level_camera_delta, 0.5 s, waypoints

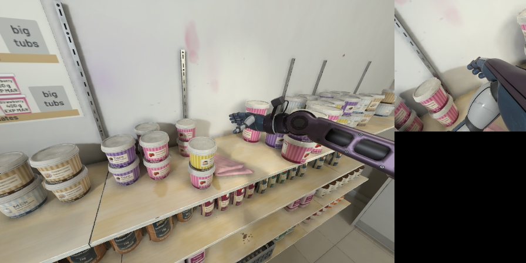R 118 176 439, -93 35 13, 13 -2 99, 81, tips 13 -28 92, 18 107 92, 3 108 93, -11 108 90, -25 103 72. Base. Head 7 25. Camera 1688, 0 42 91, 100 0 0

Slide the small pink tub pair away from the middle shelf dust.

R426483519497480497500t501500500i500500500m500500500r500500500l500500500 B500500500
